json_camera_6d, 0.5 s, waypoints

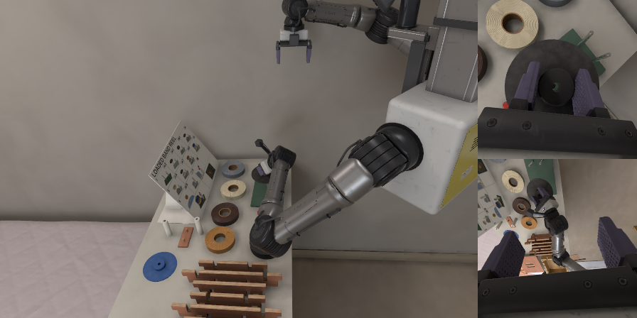R 197 -363 1160, 7 83 56, 99 0 -12, 94. L 112 39 1335, -29 25 92, 84 -40 38, 43. Base. Camera 987, -12 -80 -59
{"right": {"position": [0.197, -0.363, 1.160], "rotation": [0.104, -0.560, 0.822, 0.992, 0.002, -0.124], "gripper": 0.094}, "left": {"position": [0.112, 0.039, 1.335], "rotation": [-0.462, -0.882, 0.094, 0.836, -0.398, 0.377], "gripper": 0.043}, "base": [0.000, 0.000, 0.000]}

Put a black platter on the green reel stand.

{"right": {"position": [0.197, -0.364, 1.160], "rotation": [0.104, -0.559, 0.822, 0.992, 0.002, -0.124], "gripper": 0.094}, "left": {"position": [0.111, 0.047, 1.337], "rotation": [-0.463, -0.882, 0.094, 0.836, -0.399, 0.377], "gripper": 0.029}, "base": [0.000, 0.000, 0.000]}
